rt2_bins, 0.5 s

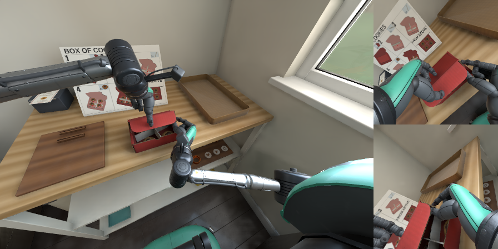R 494 -130 92, 97 25 -8, 24 -97 -9, 0, tips 16 36 125, 17 53 126, 7 45 62, -10 43 56, -22 42 51. L 488 -36 138, -11 1 -99, -98 14 11, 31, tips 15 -15 125, 15 -78 125, 6 -43 74, -10 -40 66, -21 -39 59. Base. Camera 143 -29 431, 66 -27 -70, -34 -94 5

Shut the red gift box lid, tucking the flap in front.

0 105 109 124 77 151 168 239 128 124 128 127 135 128 128 127 135 128 126 134 128 127 132 128 128 126 128 128 128 174 128 128 128 128 128 128 128 128 128 128 128 128 128 128 128 128 128 128
